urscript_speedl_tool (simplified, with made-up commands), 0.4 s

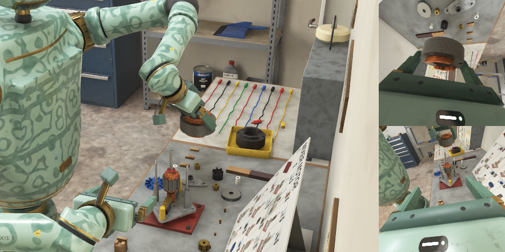R -120 612 855, 26 30 92, 96 0 -27, 110. L 35 602 1198, 47 78 42, -67 0 74, 94. Base. Camera 823, 1 46 89, 100 -2 0

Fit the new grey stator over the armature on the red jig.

right: speedl(in_tool([0.000, 0.000, 0.000, 0.00, 0.00, 0.00]), a=5)
right: rq_move(0)
left: speedl(in_tool([0.142, -0.084, -0.190, -0.03, 0.00, -0.05]), a=5)
left: rq_move(83)
set_base([0.000, 0.000, 0.000])
